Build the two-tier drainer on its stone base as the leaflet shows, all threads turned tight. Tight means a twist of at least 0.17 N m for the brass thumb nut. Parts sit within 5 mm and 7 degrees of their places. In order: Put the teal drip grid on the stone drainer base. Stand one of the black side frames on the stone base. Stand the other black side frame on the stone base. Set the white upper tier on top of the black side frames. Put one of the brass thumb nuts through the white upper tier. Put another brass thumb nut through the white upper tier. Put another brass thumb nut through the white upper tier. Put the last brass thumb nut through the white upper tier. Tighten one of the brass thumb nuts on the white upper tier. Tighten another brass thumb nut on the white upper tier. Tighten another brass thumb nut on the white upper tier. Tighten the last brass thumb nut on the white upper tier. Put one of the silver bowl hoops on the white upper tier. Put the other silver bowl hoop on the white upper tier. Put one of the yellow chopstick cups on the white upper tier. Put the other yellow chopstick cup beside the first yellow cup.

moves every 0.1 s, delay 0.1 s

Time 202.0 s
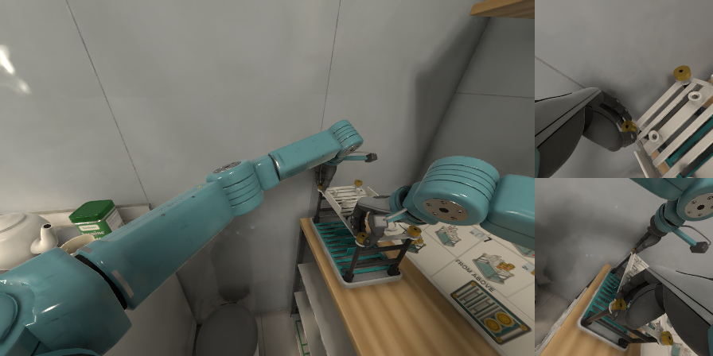C529 R557578324501600500505500600016t515531624i525562625m507562625e602530243 L548577382500600501500501400016t516468624i524436625m506438625e483544326 E534529

R500500501500542500500e473488520 L500500500500542500500t499490497i499505499m500506498
R500500501500543500500 L500500500500542500500t499489497
R500499500501543500500 L500500500500543500500
R500500500500543500500 L500500500500543500500
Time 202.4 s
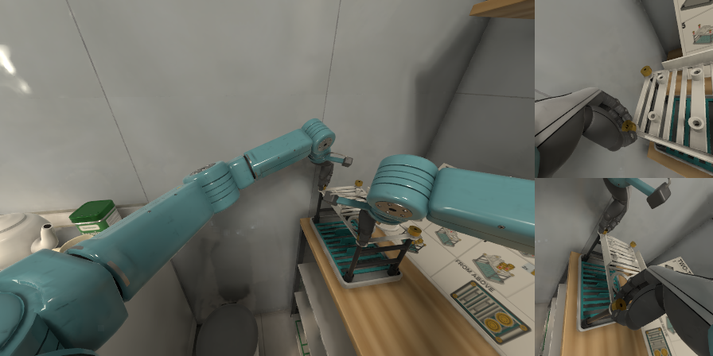C529 R557578324501600500562500578016t515531624i524562625m507562625e592525251 L548577381499600500442500418016t517469624i524436625m506438625e471548330 E534529

R500500500500540500500 L500500500500540500500t499487496i499506498m500507497
R500500500500525500500 L500500500500525500500t499485495i499507498m500508497
R500500499500509500500 L501500500500510500500t499483495i499508498
Lt498486495i499506498m500507497
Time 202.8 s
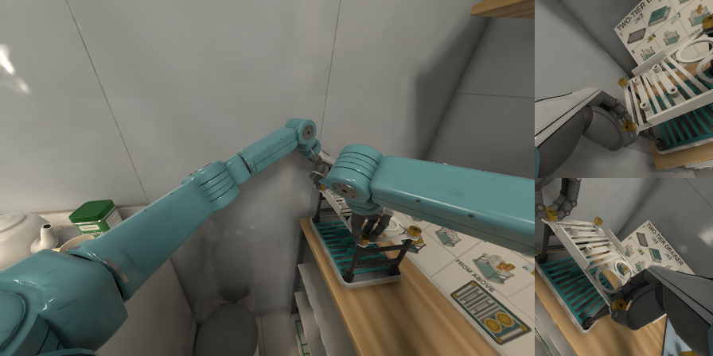C529 R557578324500600500593500537016t515531624i524562625m507562625e580527259 L548578381500600500409500458016t516469624i524436625m506439625e471547330 E534529

R500500500 Lt498489497i499505499m501505498
Rt503517495m499492497 L500500500
Ri499491497 Li499504499
Rt502508498i499496499m500496499 Lt499495499i500502499m500503499
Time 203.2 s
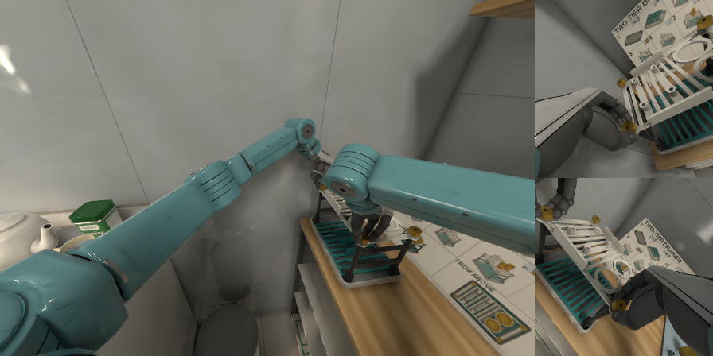C529 R557578324500600500594500535016t515531624i524562625m507562625e579527259 L548577382500600500408500460017t516469624i524437625m506438625e472547330 E534529

Rt499500500i500501500m501500500 Lt500499500i500500499m499500500
R500499500500499500500t500499500m501501500 L500499500500498500500t500501500i500499500m499499500
R500498500500497500500t500499500i500502500m500502500 L500498500500497500500t500501500i500498500m499498500
R500497500500491500500t500499500i500502500m500503500e507494495 L500498500500491500500t500502499i500498500m500498499
